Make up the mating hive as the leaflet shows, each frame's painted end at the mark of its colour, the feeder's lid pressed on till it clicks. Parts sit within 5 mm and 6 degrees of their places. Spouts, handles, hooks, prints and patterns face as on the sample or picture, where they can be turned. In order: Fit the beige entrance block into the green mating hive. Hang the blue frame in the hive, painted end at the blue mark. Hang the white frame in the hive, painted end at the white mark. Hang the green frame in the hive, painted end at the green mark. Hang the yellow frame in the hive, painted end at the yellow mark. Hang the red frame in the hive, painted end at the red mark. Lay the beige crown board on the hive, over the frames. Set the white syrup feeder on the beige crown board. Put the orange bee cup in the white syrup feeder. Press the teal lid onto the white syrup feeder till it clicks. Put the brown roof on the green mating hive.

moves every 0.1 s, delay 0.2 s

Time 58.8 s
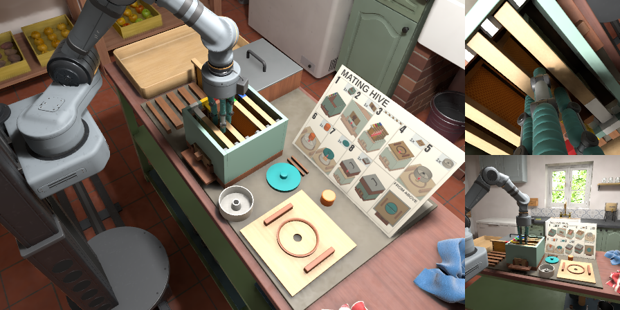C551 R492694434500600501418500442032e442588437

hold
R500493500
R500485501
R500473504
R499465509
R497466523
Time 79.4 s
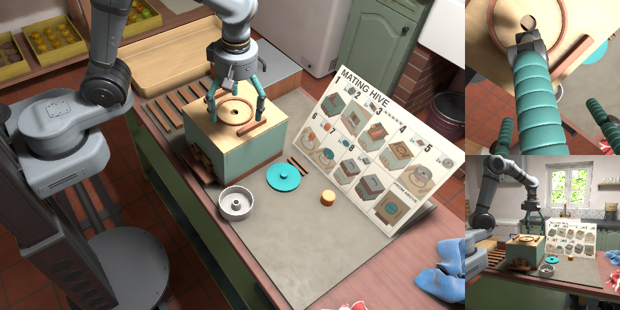C551 R501669419501600500587499550114e445577421

R502524450499507500500
R501531456499506500500
R501538464500505500500
R501546478500503499500
R500551491499502499500
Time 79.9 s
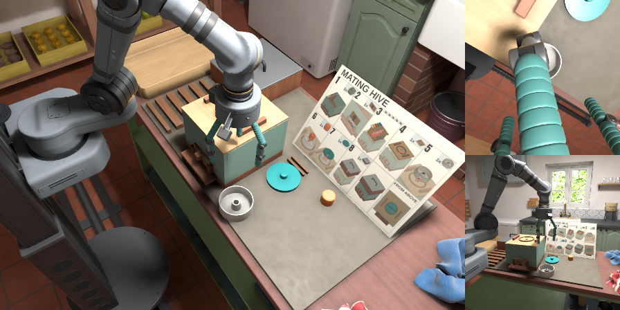C551 R501680391500600500593500538114e452579407

R500549499
R500542502
R500530501
R500518501
R500508501
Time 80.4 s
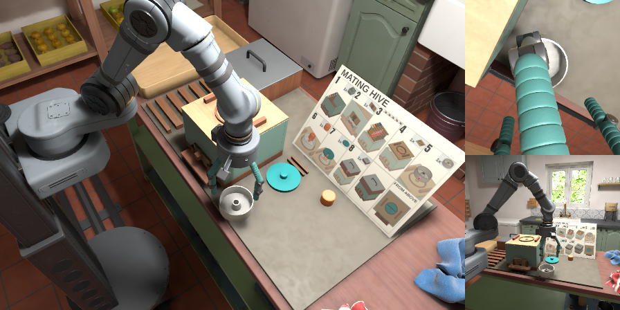C551 R502705385500600500594500534114e466587400

hold
hold
hold
R500507499e502506501
R500515499
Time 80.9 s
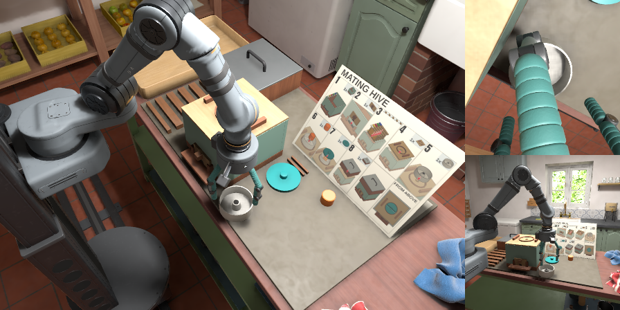C551 R502710385500600499594500534114e468590399

R500523500
R500527500
R500526500
R500520500
R500515500
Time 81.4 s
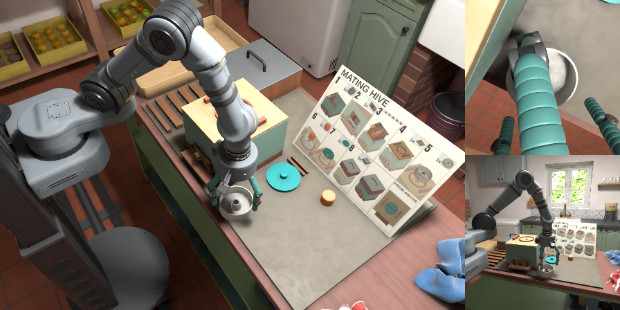C551 R502719385500600499594500534114e473596398

R500511500500499500482
R500507500
R500504500
R500502500
hold
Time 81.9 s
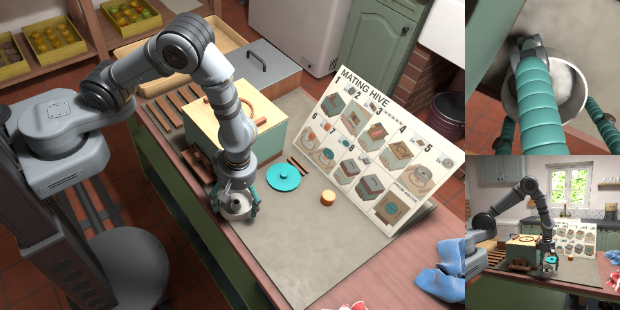C551 R502727385500600500594500535106e477601396

hold
R500496500500500500497
R500489500
R500476500
R499465500
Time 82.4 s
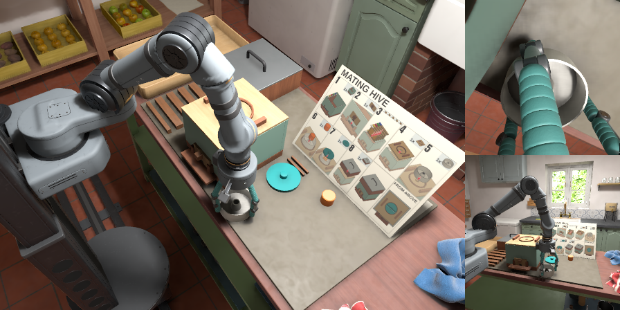C551 R502726385500600500594500535098e477601396

R500455500
R500448500
R501444500
R500443500
R500444501
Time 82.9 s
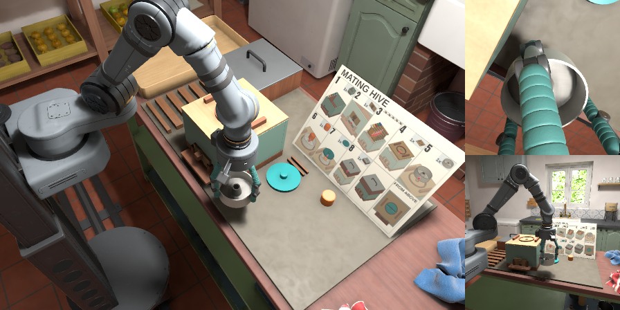C551 R502704385500600499594500535098e466588400

R501445505
R500451518
R500459532
R499469545
R499479552
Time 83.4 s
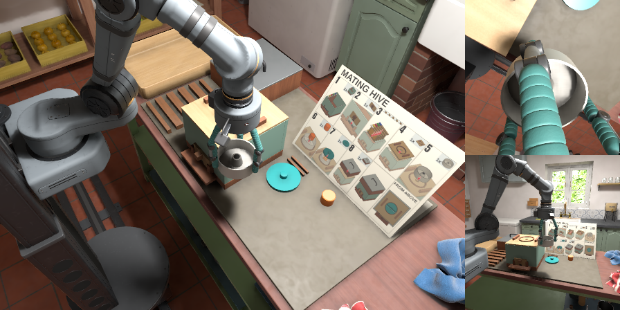C551 R501676390501600499594500535098e451578406

R499488556e492499529
R499495557
R499502557
R499509555
R499513548
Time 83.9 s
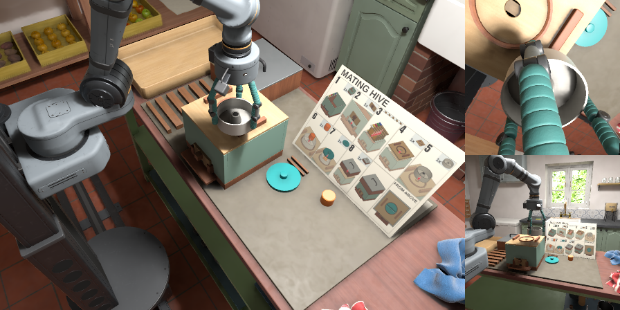C551 R501667419500600499594500535098e445577420

R499515540
R499514527
R499511515
R500505505
hold
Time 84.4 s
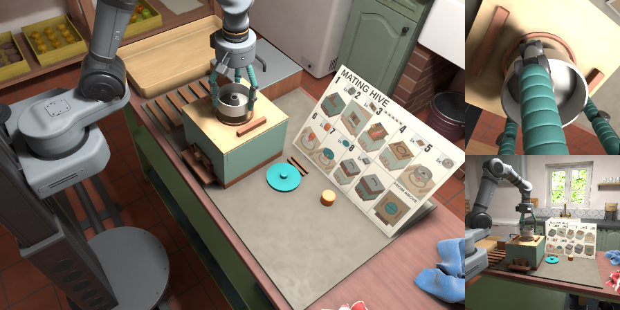C551 R501675440500600499594501535098e447579431

hold
hold
hold
R500503500
R500507500
R500510500
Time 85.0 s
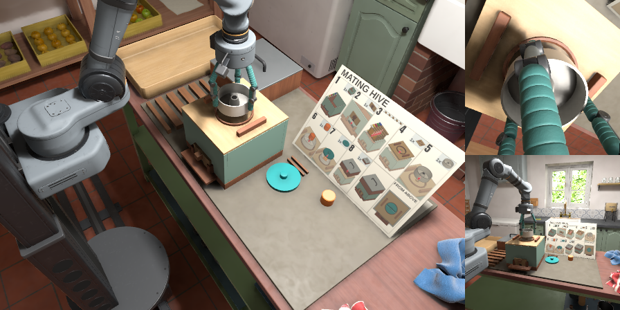C551 R501675440500600500594500535098e447579432

R500512500
R500511500
R500509500
R500507500
R500505500500500499500
